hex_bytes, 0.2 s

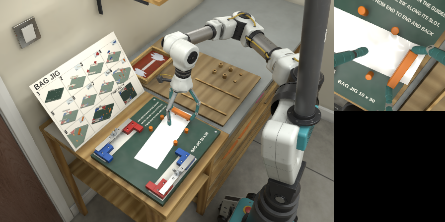R 35 952 853, -8 99 -11, 59 14 80, 97, tips 0 -53 200, 49 27 199, -49 27 199. Base. Camera 1004, -1 73 68, 100 1 0

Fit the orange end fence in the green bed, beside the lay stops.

7FC80B83780080080087680080080080080080080D7FF800800800800
